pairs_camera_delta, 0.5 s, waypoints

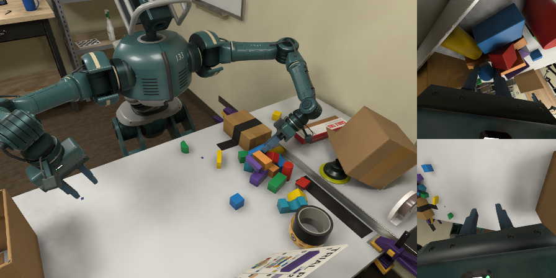R -299 112 678, 23 62 75, -72 63 -29, 40. L 212 31 1047, -69 65 31, -21 22 -95, 33. Base. Camera 744, 0 -78 -63

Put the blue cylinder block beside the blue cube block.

R: position x=+0 y=+0 z=+0 | L: position x=-4 y=-46 z=-42 rotation rx=-1.2 ry=+2.8 rz=-0.4 grip=-33 | base forward=+0 left=+0 turn_left=+0.0
